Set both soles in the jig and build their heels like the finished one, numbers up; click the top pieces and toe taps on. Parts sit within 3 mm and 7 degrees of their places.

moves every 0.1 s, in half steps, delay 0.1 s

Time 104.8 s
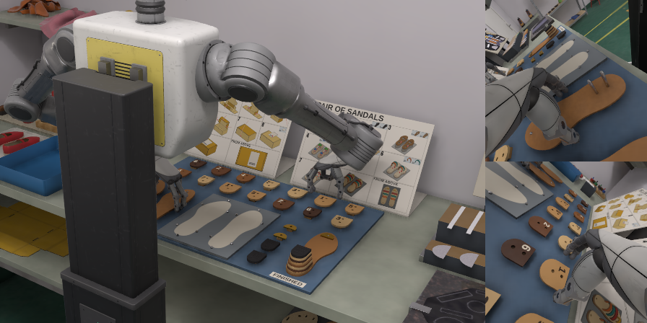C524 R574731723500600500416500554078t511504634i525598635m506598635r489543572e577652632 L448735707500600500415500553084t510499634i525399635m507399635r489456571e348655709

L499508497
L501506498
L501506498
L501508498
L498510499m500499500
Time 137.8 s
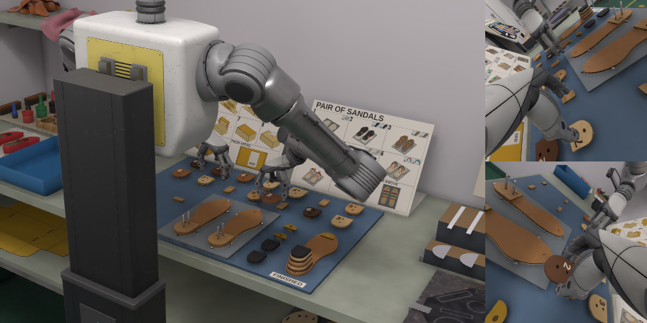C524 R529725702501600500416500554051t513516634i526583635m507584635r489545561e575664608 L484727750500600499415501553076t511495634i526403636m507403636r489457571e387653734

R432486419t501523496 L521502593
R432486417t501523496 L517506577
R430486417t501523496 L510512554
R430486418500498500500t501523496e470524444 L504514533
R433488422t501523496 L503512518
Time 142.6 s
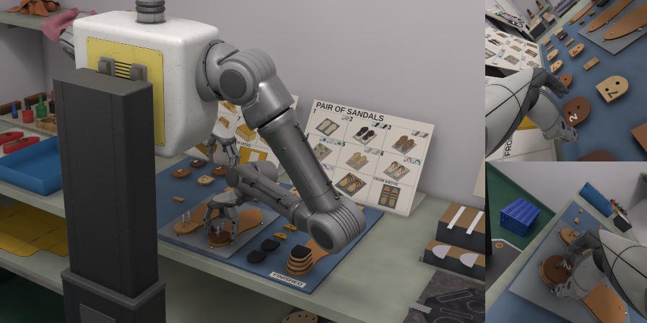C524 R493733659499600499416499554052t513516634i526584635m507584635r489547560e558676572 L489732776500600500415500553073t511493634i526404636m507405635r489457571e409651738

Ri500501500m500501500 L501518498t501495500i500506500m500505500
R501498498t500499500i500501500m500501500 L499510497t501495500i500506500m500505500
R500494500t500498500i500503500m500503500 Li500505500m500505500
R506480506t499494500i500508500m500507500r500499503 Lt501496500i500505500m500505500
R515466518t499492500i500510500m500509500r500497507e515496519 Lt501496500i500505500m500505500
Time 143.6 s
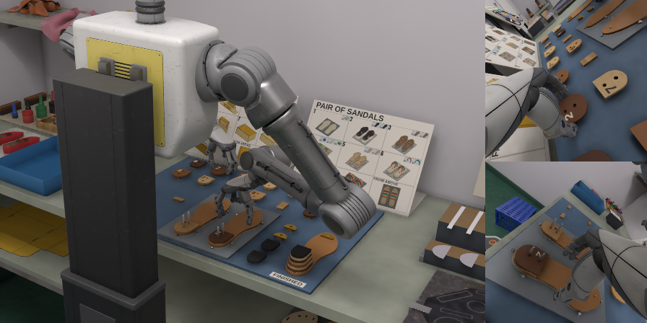C524 R504727673499600499415499553073t511506634i526596635m507596635r489544569e567672585 L489737776500600500415500553054t513485634i526415635m507415635r489457571e412652737

R565500584503500499500 Lt501478496i499512498m499512497r500500497
R565500584 Lt501478496r500500497
R567498585e515478572 L499494496t501478496r500500497
R567500585 L497480489t501478496r500499497
R567500585501500498500 L493464475t501478496r500499497
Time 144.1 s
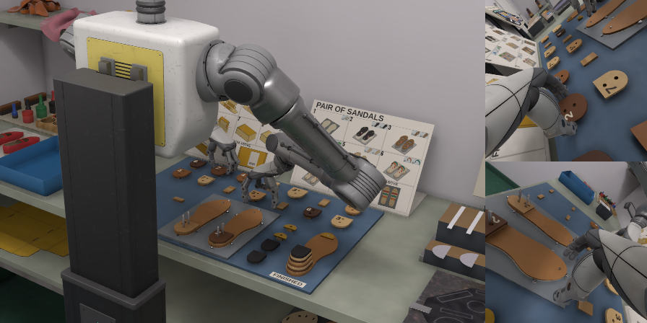C524 R523727697499600500415499553074t511506634i525595635m507596635r489544571e574665605 L490736776500600500415500553051t513483634i526416635m507416635r489457566e411652737

R567498585 L484458444t501478496r500499497
R565498584 L480462414t501478496r500499497
R564500582 L474472397t501478496e422504488
R564500582 L474480393t501478496r500499498
R558504573 L476486391t501478496r500498499
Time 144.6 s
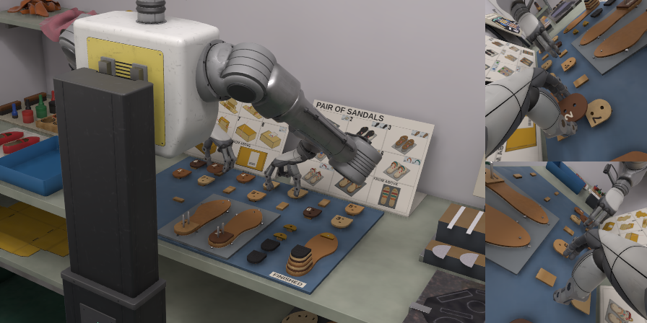C524 R541728721499600499415500553074t511506634i525595635m507596635r489544571e575658626 L486727759500600501415499553051t513483634i526416635m506416635r489455561e392652736

R548508560 L476490391t501478496
R532514538 L476488391t501478496
R517516518 L476488391t501478496
R507510504 L475488389t501478496
L476488391t501478496
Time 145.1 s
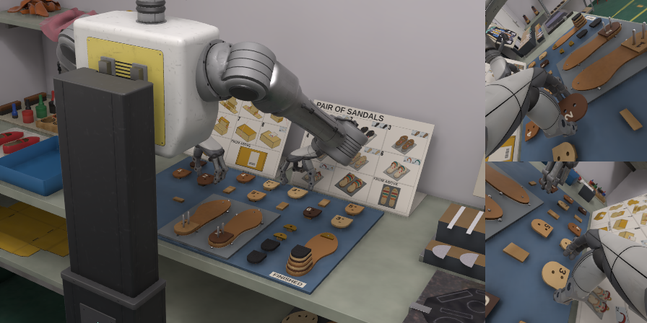C524 R552731736499600499415500553074t511506634i525595635m507596635r489544571e569654642 L479724730500600501415500553051t513483634i526416635m506416635r489453560e376656728

L476488393t500478496
L476488393t500478496
R501498498 L477488394t500478496
L477488394t500478496
L478488398t500478496
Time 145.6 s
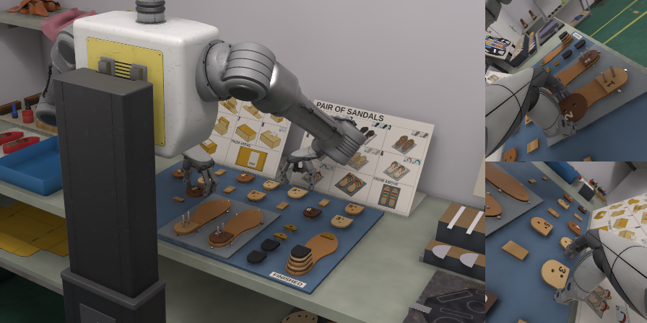C524 R553731736500600500415500553074t511506634i525595635m507596635r489544571e568654643 L473721700500600500415500553051t513483634i526416635m506416635r489453560e366663716

L479492407t500478496
L483496423t500478496e489530450
L486498439t500478496
L491504457t500478496
L496508473t500478496
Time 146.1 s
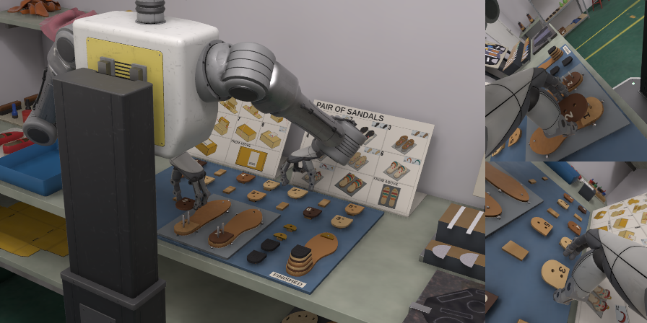C524 R553731736500600500415500553074t511506634i525595635m507596635r489544571e568654643 L468719678500600500415500553051t513483634i526416635m506416635r489453560e362671702

L498506487t500478496m500511498
L497502495t500478496
L499500497t500478496
Lt500478496
Lt499478496
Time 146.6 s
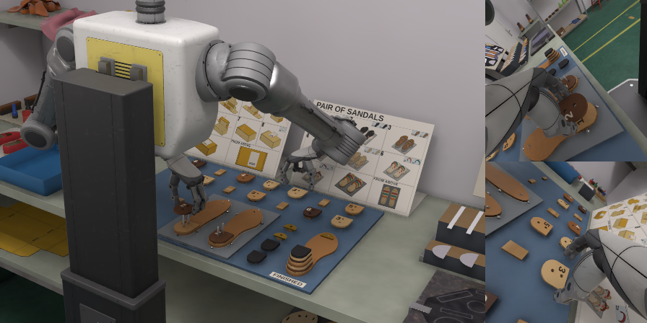C524 R553731736500600500415500553074t511506634i525595635m507596635r489544571e568654643 L467720674500600500415500553051t513483634i526416635m507416635r489453560e361673699

Lt499478496
Lt499478496
L500500500t499478496i499511499
Lt499478496
R499496497 Lt499478496
Lt499478496
Lt499478496
L501502498t499478496
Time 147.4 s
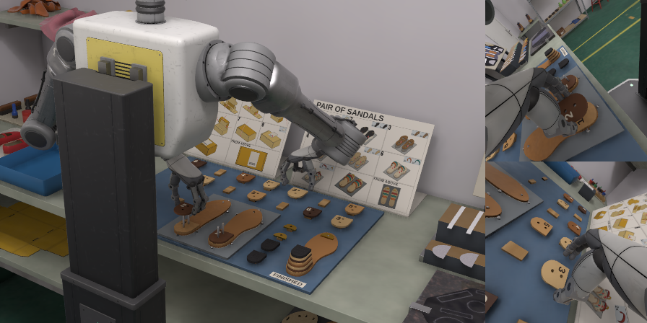C524 R553731736500600500415500553074t511506634i525595635m507596635r489544571e568654643 L467721674500600500415500553051t513483634i526416635m507416635r489453560e361673699

L501510496498500499500t499478496
L501512496496500499500t499478496
L501510498t499478496
L500510500t499478496
L501510498t499478496
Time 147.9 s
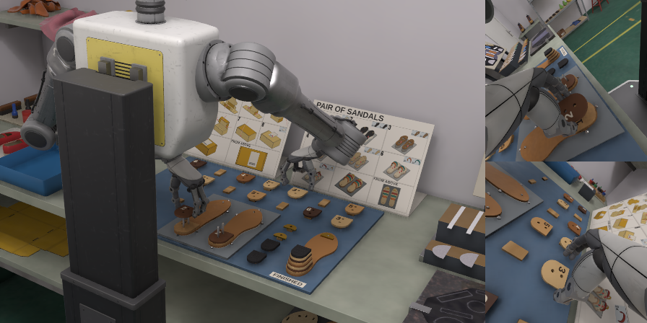C524 R553731736500600500415500553074t511506634i525595635m507596635r489544571e568654643 L467723674500600498415501553051t513483634i526416635m507416635r489453560e361673699

L499508497t499478496
L499504497t499478496
Lt499478496
Lt499478496
Lt499478496
L499500497t499478496
L499504497t498478495
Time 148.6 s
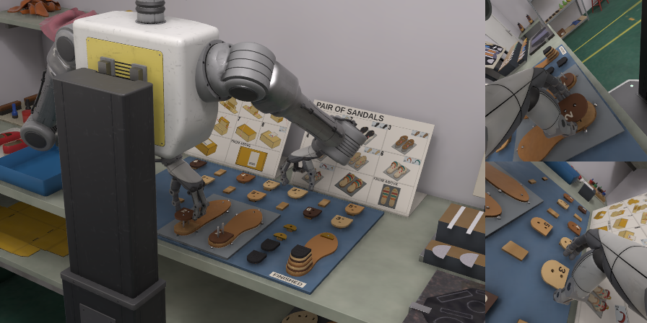C524 R553731736500600500415500553074t511506634i525595635m507596635r489544571e568654643 L468725674500600498415501553051t513483634i526416635m507416635r489453560e361673699

L499514497t498478495
L501528498t498478496
L501532498t498478496
L498530499t498478496
L499520497t498478496
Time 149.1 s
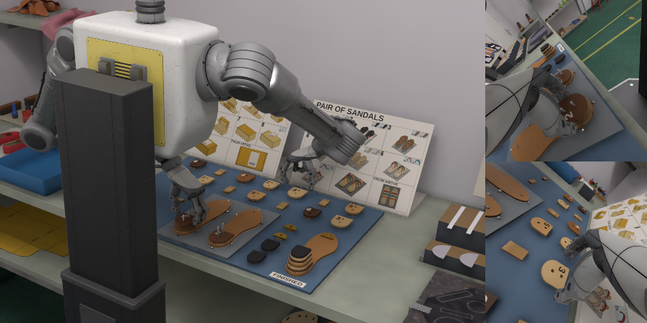C524 R553731736500600500415500553074t511506634i525595635m507596635r489544571e568654643 L468730674500600498415501553051t513483634i526416635m507416635r489453560e361674697

L499508497t498478496
Lt498478496
Lt498478496
Lt498478496
R499504497t501503500i500497500m500496500 L501500498t499489499i500506500m500506499
R499516497t501505500i500495500m500495500 Lt500499500i500501500m500501500
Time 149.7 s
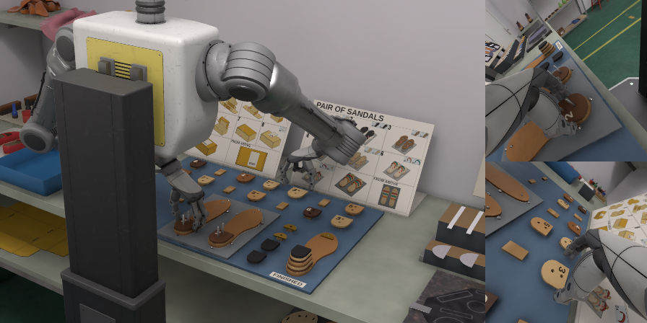C524 R553731736500600500415500553074t511506634i525595635m507596635r489544571e568654643 L467733674500600498415501553051t513483634i526416635m507416635r489453560e361674697

R499522497 L501500498t500501500i500499500m500499500
R499520497t501505500i500495500m500495500
R499514497t501504500i500495500m500495500 Lt500500499i500499500m500499500
Rt501504500i500495500m500495500 Li500499500m500499500
R501500498t501504500i500495500m500495500 L499488504t499504500i500495500m500495500
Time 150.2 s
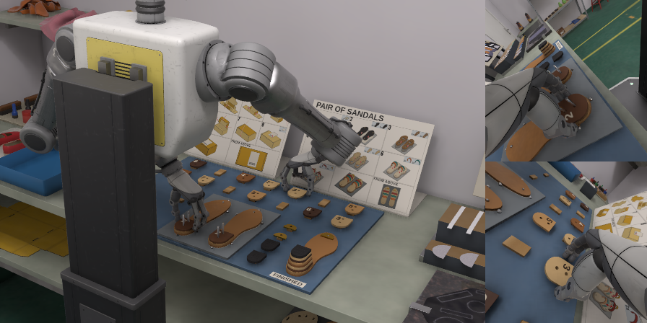C524 R553736736500600500415500553060t512512634i525589635m507589636r489544571e566656644 L468733674500600498415501553055t513486634i526414636m507414636r489453560e362674697

Rt501504500i500495500m500495500 L498472512t499508501i500492500m500492500r500502505
R499498497t501504500i500495500m500495500 L494466538m500492500
Rt500499500i500495500m500494500 L489470572t499504500r500501506
Rt500505500i500498500m500498499 L488480595r500501506
Rt501514498i500496499m499495498r500500497 L487490605r500501505
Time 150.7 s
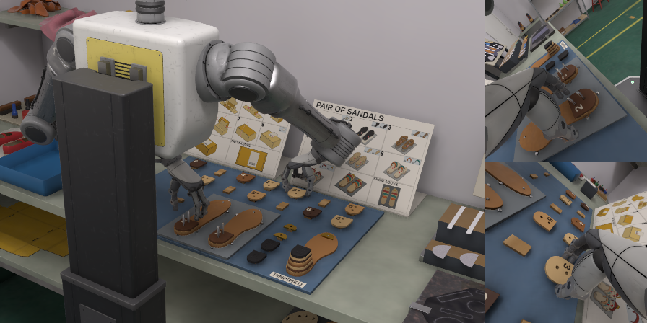C524 R553737736500600500415500553051t513515634i525582636m507583636r489544571e565656644 L466727683500600498415501553071t511493634i526406636m507405636r489455565e360668705

Rt502524496i499493498m499493497 L487498607r500502504e498448558
Rt502523496i499491498m499491497r500500497 L485500605502500501500r500501502
Rt502523496i499488498m500488497r500500497 L485500605
Rt501522496r500500497 L488500603
R497488495t501522496r500500497 L489500606
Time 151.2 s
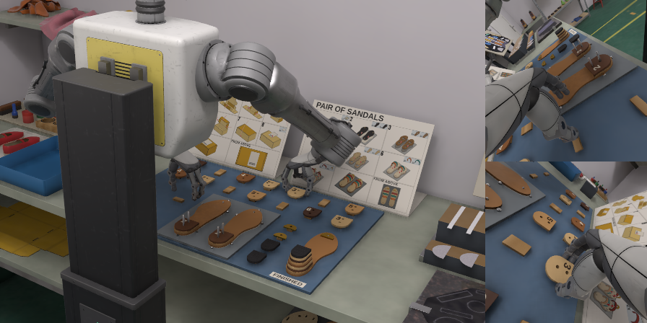C524 R553737736500600500415500553049t513517634i525582635m507583635r489544568e565656644 L462727713500600499415501553071t511493634i526406636m507405636r489457571e359654720

R492472487t501522496r500501497 L487500605
R479462468t501522496r500501497 L485500605502500501500
R458460442t501522496r500501497 L488498603
R444466425t501522496r500501497 L488498603
R438476417t501523496 L488500603
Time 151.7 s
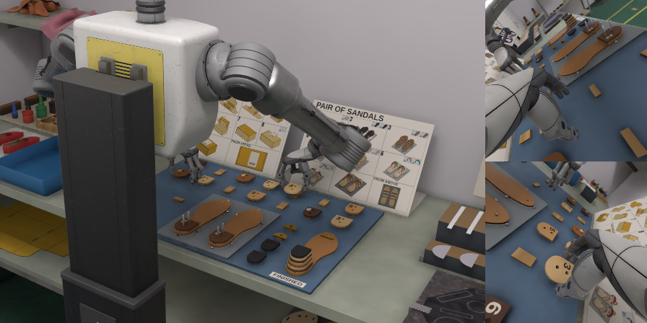C524 R548730730500600500415500553049t513517634i525582635m507582635r489545563e572657634 L459727742501600499415501553071t511493634i526406636m507405636r489457571e363644730

R437484417t501523496m499489498r500501498 L489504593
R435488416t501523496r500501499 L491508581
R435488416t501523496 L491512560
R435488416t501523496 L495514536
R435488416t501523496 L497512516504498501500
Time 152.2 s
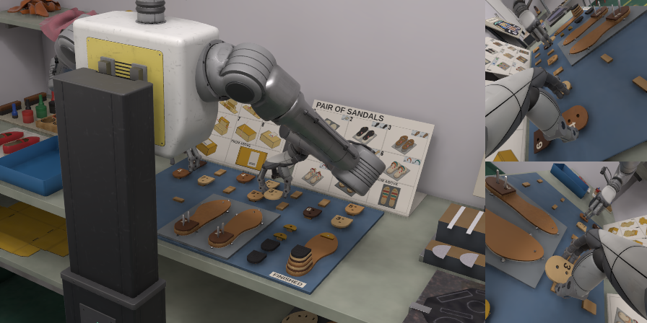C524 R531725708500600500415500553049t513517634i525582635m507582635r489546560e576662613 L456730767501600499415501553071t511493634i526406636m507405636r489457571e372644735

R437488417t501523496
R435488416t501523496 L499500497502500501500
R437488417t501523496
R437488417t501523496m500489497
R436488418t501523496
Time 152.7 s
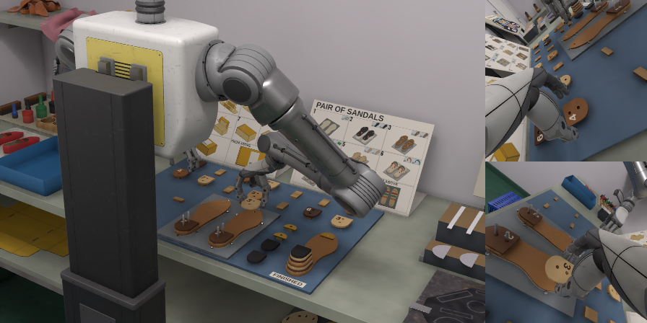C524 R513722685500600500415500553049t513517634i525582635m507582635r489546560e573667595 L455731769500600500415500553071t511493634i526406636m507405636r489457571e374645735

R439490422t501522496
R444492427t501522496
R451494436t501523496
R460496447t501523496 L501498498
R471502461t501523496
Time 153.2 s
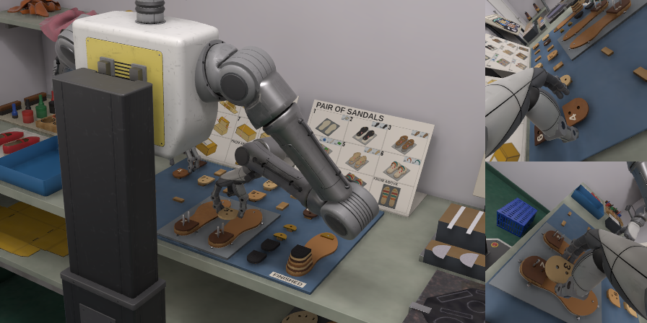C524 R497719665500600500415500553049t513517634i526582635m507582635r489546560e566672580 L455731769500600500415500553071t511493634i526406636m507405636r489457571e374645735

R481508475t501523496
R488508486t501523496
R496504492t501523496
Rt501523496
Rt501523496
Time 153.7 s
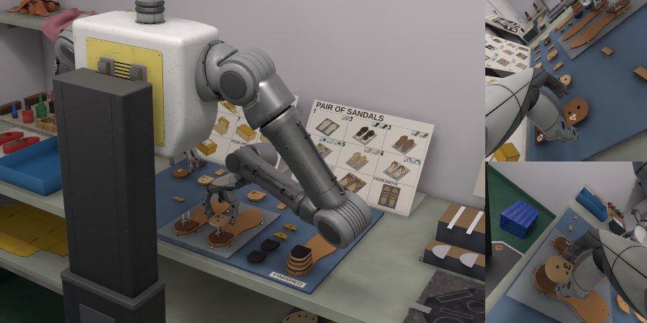C524 R492720659500600500415500553049t513517634i526582635m507582635r489546560e562674574 L455731769500600500415500553071t511493634i526406636m507405636r489457571e374645736

Rt501523496
Rt501523496
Rt501523496i499489499
R501506498t501523496
R500512500503502499500t500522496
R500512500t500522496i499489498
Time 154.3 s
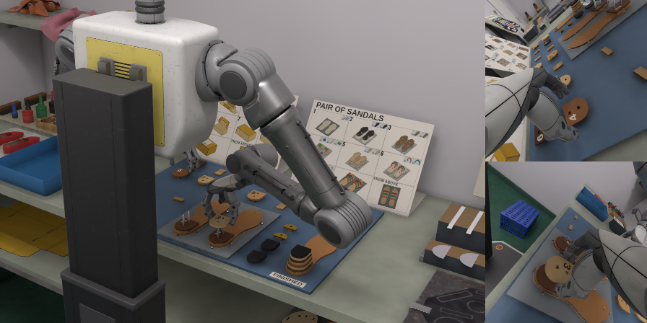C524 R493722659500600500415500553049t513517634i526582636m507582635r489546560e562674574 L455731769500600500415500553071t511493634i526406636m507405636r489457571e374645735

R501510498t500522496
R501510498t500523496
R501510498t500523496
Rt500523496
R499500497502500501500t500523496
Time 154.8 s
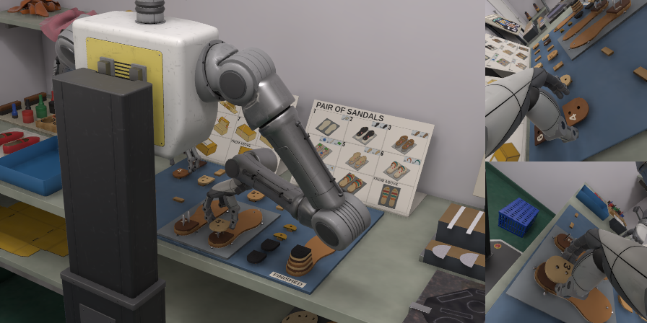C524 R493725659500600501416500554049t513517634i526582636m507582635r489546560e561675573 L455731769500600500415500553071t511493634i526406636m507405636r489457571e374645735

Rt500523496
R501500498t500523496
Rt500523496
R501502498t500523496
R501508496t500523496
R501520496t500523496
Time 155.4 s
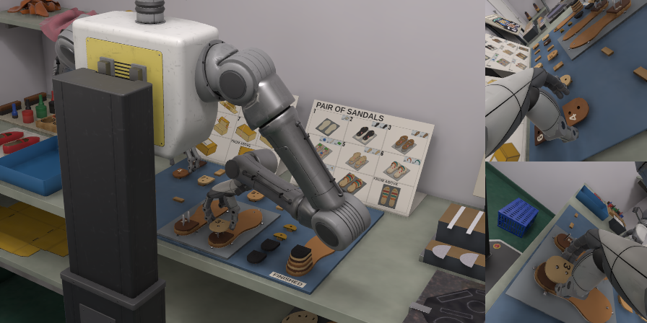C524 R493725659500600502416499554049t513517634i526582635m507582635r489546560e561675573 L455731769500600500415500553071t511493634i526406636m507405636r489457571e374645735

R501528498t500523496
R499524497t500523496
R499520497t500523496
Rt500523496
R501502498t500523496
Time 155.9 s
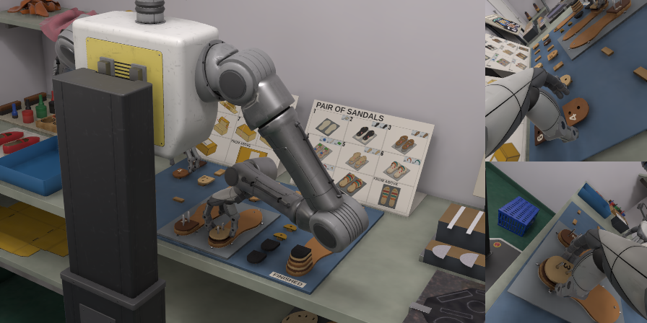C524 R493731659500600501416499554049t513517634i526582635m507582635r489546560e559675572 L455731769500600500415500553071t511493634i526406636m507405636r489457571e374645735

Rt500523496
Rt500523496
Rt500517498i499492499m500492498 L501500498t500498500i500501500m500502500
R501500498t500506500i500497500m500497500 L501510498t501494500i500504500m500505500
Rt500499500i500501500m500501500 L501520496
L501522496t501495500i500504500m500505500
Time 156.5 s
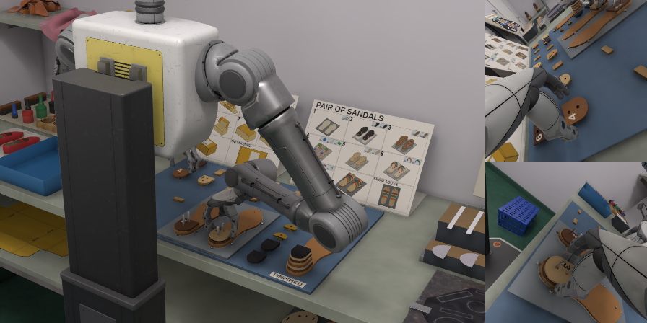C524 R493732659500600502416499554050t513516634i526582636m507582636r489546560e559675572 L456733769500600500415500553065t512490634i526408636m507408636r489457571e375645735

R499500497i500501500m500501500 L501518498t501496501i500504500m500505500
Rt500500499i500501500m500501500 L499510497t501496501i500505500m500505500
R501496498t500498500i500503500m500503500 Lt501496500i500505500m500505500
R510480501t499494500i500508500m500508500r500499503 Lt501496500i500505500m500506500
R523466505t499491500i500510500m500510500r500498506 L501498498t501496500i500505500m500506500
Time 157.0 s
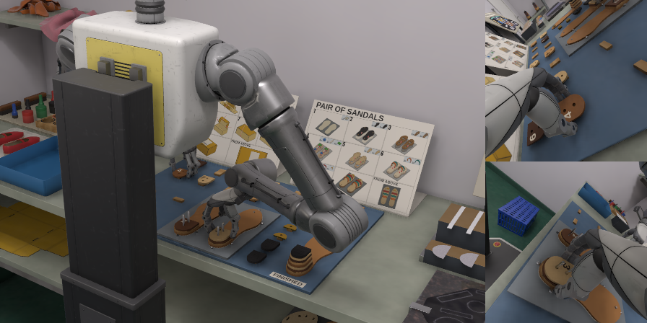C524 R493731659500600501416499554055t513514634i526585636m507586636r489546560e559675572 L456737769500600500415500553052t513483634i526415636m507415636r489457571e377648735

R554468515i500509500m499509500r500497507e544470514 Lt500501500i500506500m500506500
R582476526r500498507e559456519 L501498498t500499500i499501500m500501500
R597488531t500499500r500499505e566446523 Lt501490498i499504499m500504498r500500499
R601498533498500499500r500500504e563444525 Lt502480497i499506499m500506498r500500497
R601500533e557446527 Lt502476495i499510498m499510497
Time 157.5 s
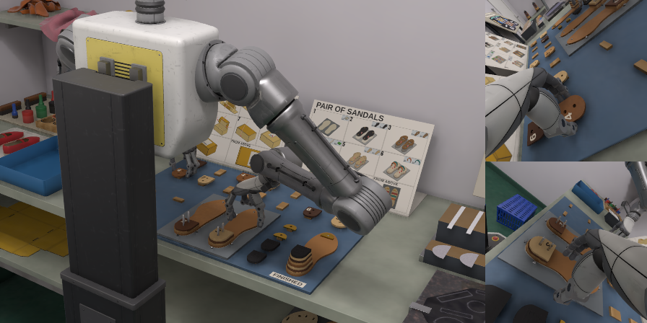C524 R512725665500600501416499554073t511506634i526595636m507596636r489543570e572666576 L456737769500600500415500553048t513483634i525418636m507418635r489457571e377648735

R603500533500500500500 Lt502478496r500500497
R602502531 Lt502478496i499512498m499512497r500500497
R602502531 L499494496t501478496r500500497
R601504533 L502480488t501478496r500500497
R603504533 L506464475t501477496r500499497
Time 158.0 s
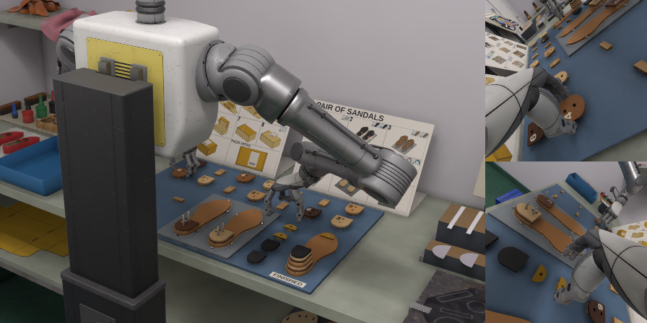C524 R541726675500600501416499554073t511506634i526595636m507596636r489543571e586651582 L456736768500600500415500553046t513481634i526419636m506419635r489457566e376648735

R601502533498498499500 L515458446t501477495r500499497
R602500531 L527464416t501477495r500499497
R599502532 L532474401t501477495r500499498
R597504531 L532482395t501477495r500499498
R586508526 L534486395t501477495r500499499
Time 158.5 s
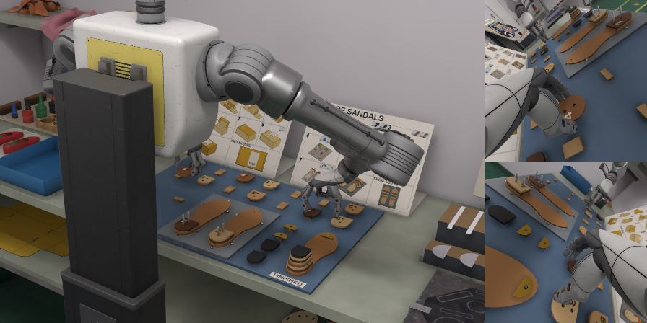C524 R569727685499600500415499553073t511506634i526595636m507596636r489543571e591644592 L462727749500600501415499553046t513481634i526419636m506419635r489455561e369645733

R569510522 L533488397t501477495r500498499
R544514514 L534488395t501477495
R525516506 L532490395t501477495
R510510501 L532488395t501477495
L532488395t501477495
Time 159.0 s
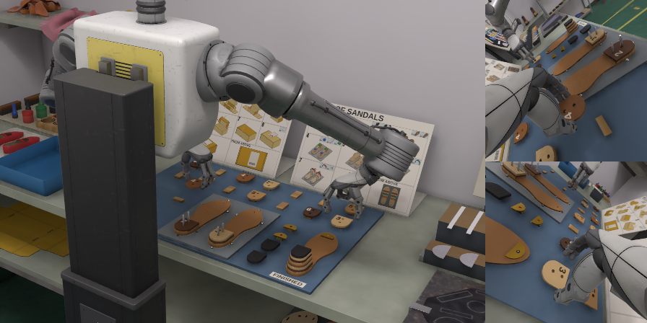C524 R583731689499600500415499553073t511506634i526595636m507596636r489543571e590645600 L472724721500600500415499553046t513481634i526419636m506419635r489453560e367652727

L534488395t500477495
L534490395t500477495
R498498499 L534490395t500477495
L531490397t500477495
L532488395t500477495
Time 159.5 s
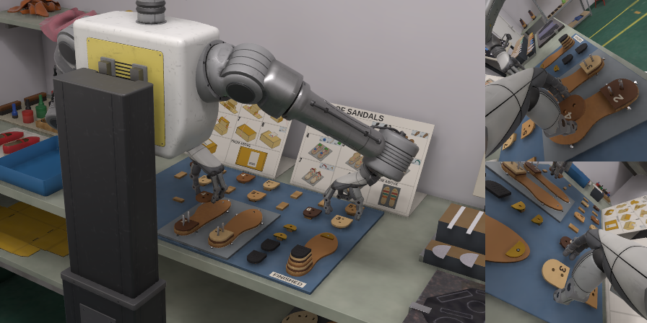C524 R583731689500600500415500553073t511506634i526595636m507596636r489543571e590645601 L482722692500600500415500553046t513481634i526419636m506419635r489453560e374666717

L533488397t500477495
L529490402t500477495
L526490412t500477495
L522494425t500477495
L517500440t500477495m500511497
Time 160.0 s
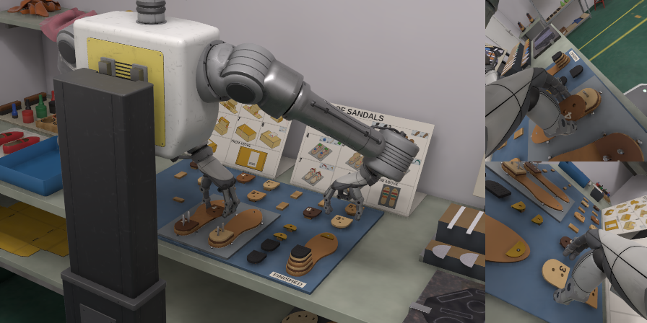C524 R583731689500600500415500553073t511506634i526595636m507596636r489543571e590645601 L490719666500600500415500553046t513481634i526419636m506419635r489453560e386680703

L511506459t500477495
L504508474t500477495
L500506487t499477495
Lt499477495
Lt499477495
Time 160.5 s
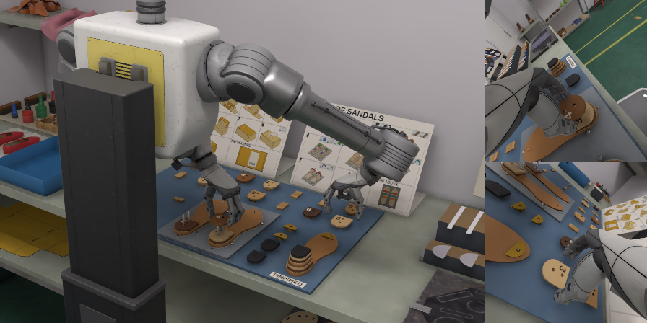C524 R583731689500600500415500553073t511506634i526595636m507596636r489543571e590645601 L493721658500600500415500553046t513481634i526419636m507419635r489453560e391685696

Lt499477495
Lt499477495
Lt499477495
R496496501 L496498501t499477495
Lt499477495
Lt499477495
Lt499477495
Lt499477495
Lt499477495
L498504499t499477495
L498512499498500499500t499477495
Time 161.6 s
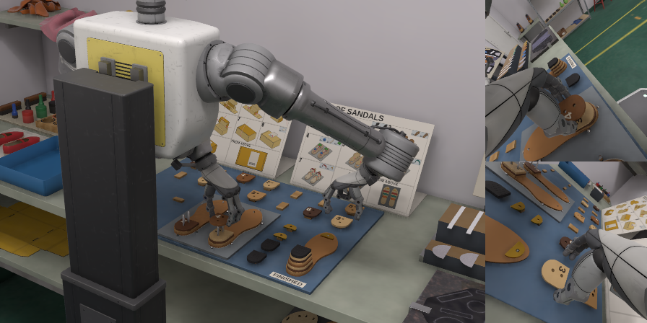C524 R583731689500600500415500553073t511506634i526595636m507596636r489543571e590645601 L493721658500600500415500553046t513481634i526419636m507419635r489453560e390685697

L499514497496500499500t499477495
L498510499t499477495
L498510499t499477495
L498510499t498477495
L498508499t498477495
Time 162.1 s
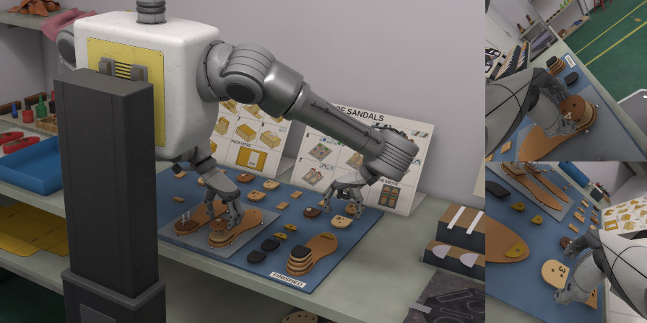C524 R583731689500600500415500553073t511506634i526595636m507596636r489543571e590645601 L493724658500600498415501553046t513481634i526419636m507419635r489453560e390685696

Lt498477495
Lt498477495
Lt498477495
Lt498477495
L498500499t498477495
L498504499t498477495
L496514499t498477495
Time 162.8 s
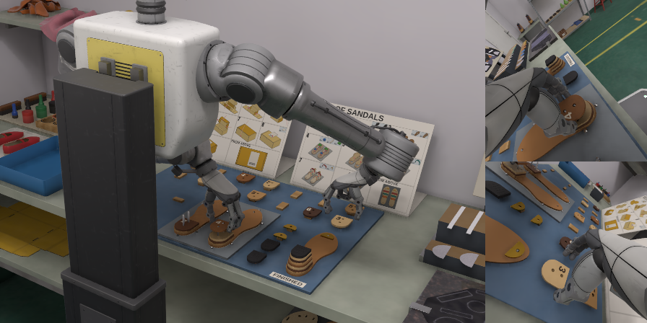C524 R583731689500600500415500553073t511506634i526595636m507596636r489543571e590645601 L493725658500600498415501553046t513481634i526419636m507419635r489453560e389685696

L496526499t498477495
L498526499t498477495
Lt498477495
L498502499t498477495
Lt498478495
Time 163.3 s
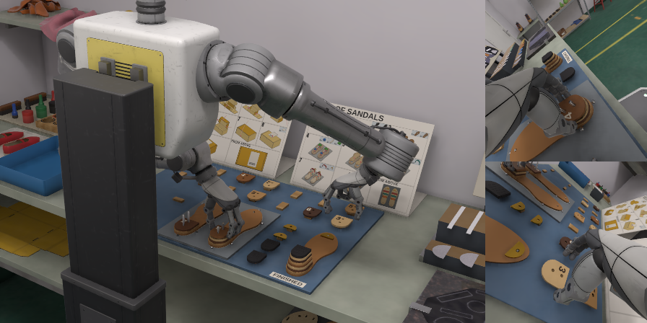C524 R583731689500600500415500553073t511506634i526595636m507596636r489543571e590645601 L493730658500600498415501553046t513481634i526419636m507419635r489453560e389685695

Lt498478495
R496506499t501505501i500498500m500497500 L496500499t499489498i500506499m500506499
R496516499t501506501i500496500m500495500 Lt500500501i500500501m500501500
R497522501 Lt500501500i500499500m500499500
R497520501t501503500i500496500m500495500
R496514499i500496500m500495500 Lt500500499i500499500m500499500
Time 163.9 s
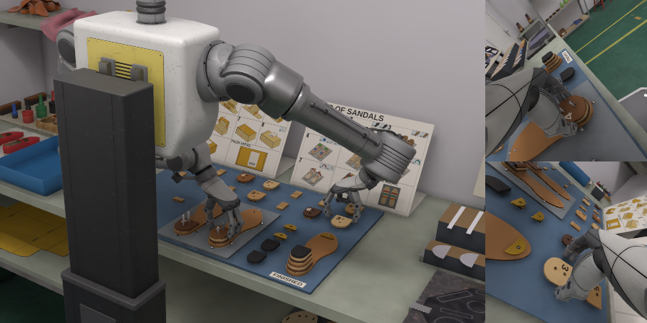C524 R583735690500600500415500553064t512512634i526592636m506591636r489543571e589647602 L493730658500600498415501553050t513484634i526418636m507418636r489453560e389685695

Rt500502500i500496500m500495500 Li500499500m500499500
R498500499t501503500i500495500m500494500 L499490504t499504500i500494500m500494500
Rt501504500i500495500m500494500 L500472513t499508500i500490499m500490499r500502505
R498498499i500495500m500494500 L504466539t498509500i500489499m500489499
Rt500499500i500495500m500498500 L510472573t499506500i500493500m500493500r500501506
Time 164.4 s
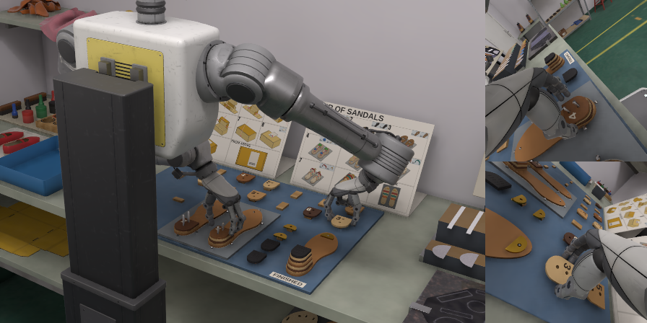C524 R583737689500600500415500553053t513515634i526585636m506583636r489543571e588648603 L493727660500600498415501553063t512489634i526410635m507410635r489454562e389684696

Ri500494500 L514484595r500501506e511466564
Ri500494500 L515494604r500501505
Rt501509499i499497499m500495498r500500499 L517498604i500501500r500502504
Rt502519498i499495499m500491498r500500497 L515502604502500501500
Rt502526496i499492498m500489497 L515502604
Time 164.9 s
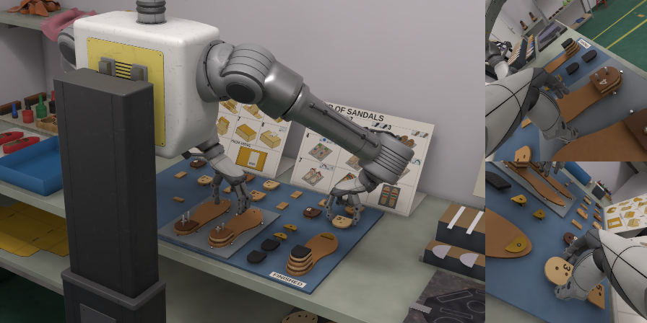C524 R583737690500600500415500553051t513514634i526581636m506581635r489543571e588648603 L498724687500600498415501553072t511493634i526405636m507405635r489456570e391675713

Rt502524496i499490498r500500497 L517502604r500500501
R492488498t502524496i499488498m500487497r500500497 L515504604
R482470496t502523496r500500497 L515504604
R458458495t502523496r500500497 L515502604
R426460489t502523496i499489498r500501497 L515502604503500499500
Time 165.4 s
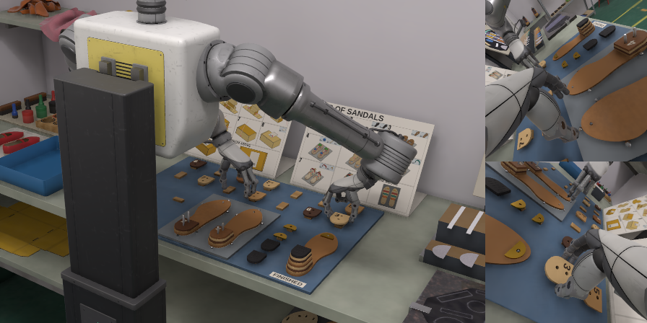C524 R580733689500600500415500553049t513516634i526580635m507581636r489543566e589647601 L503726716500600499415501553072t511493634i526406635m507405635r489457572e396664727

R402470485t502523496r500501497 L515502604
R393478487t502523496r500501497 L515502604
R389484485t502523496 L517502604
R389488485t502523496r500501498 L516504602
R391488486t502523496 L515504591
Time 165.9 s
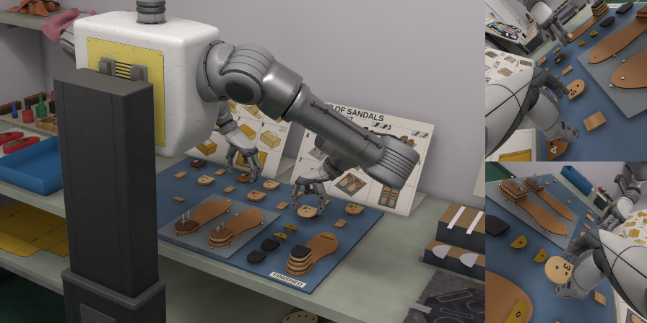C524 R553726686501600500415501553049t513516634i526580635m507581636r489545562e589647593 L508727745500600499415501553072t511493634i526406635m507405635r489457572e406655735

R389488485t502523496r500502499 L512508580
R389488485t502523496 L507512557
R389488485t502523496 L504516535
R390488483t502523496 L501512517
R391488486t502523496
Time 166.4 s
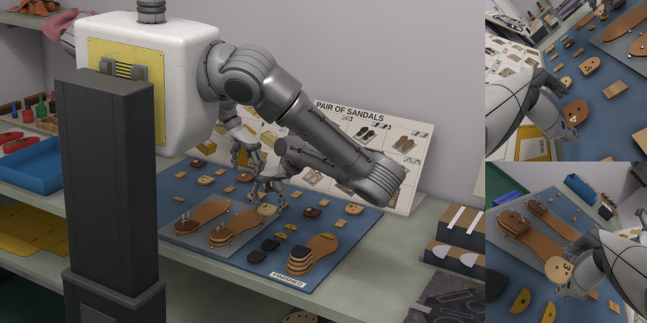C524 R523723682500600500415500553049t513516634i526580635m507581636r489547560e582657592 L511731762500600499415501553072t511493634i526406635m507405635r489457572e419652737

R391490486t502523496 L496500499
R391490486t502523496 L497500497502500501500
R389488485t502523496
R389488485t502523496
R395490485t502523496
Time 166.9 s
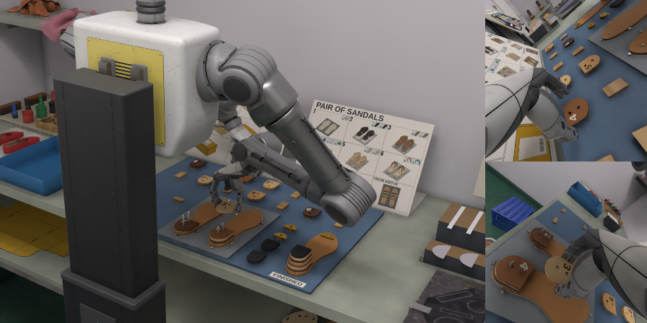C524 R493720678500600500415500553049t513516634i526580635m507581636r489547560e568672595 L510731763500600500415500553072t511493634i526406635m507405635r489457572e420652736

R402490485t502523496
R414492487t502523496
R428496489t502523496
R448502492t502523496
R466508493t502523496
